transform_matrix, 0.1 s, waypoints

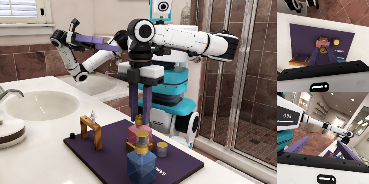R 388 -62 1193, -17 98 -7, 93 18 32, 128. L 577 208 1008, 0 0 -100, 2 100 0, 31. Base. Camera 1109 541 1295, -80 -51 -31, -54 84 1
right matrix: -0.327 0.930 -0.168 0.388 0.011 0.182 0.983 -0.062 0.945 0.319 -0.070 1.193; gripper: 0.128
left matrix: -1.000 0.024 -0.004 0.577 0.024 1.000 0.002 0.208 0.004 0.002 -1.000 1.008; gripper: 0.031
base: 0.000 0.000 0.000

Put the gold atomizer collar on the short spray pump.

right matrix: -0.326 0.930 -0.168 0.389 0.011 0.182 0.983 -0.062 0.945 0.319 -0.070 1.193
left matrix: -0.963 0.270 -0.003 0.577 0.270 0.963 -0.005 0.207 0.002 -0.006 -1.000 1.006; gripper: 0.000
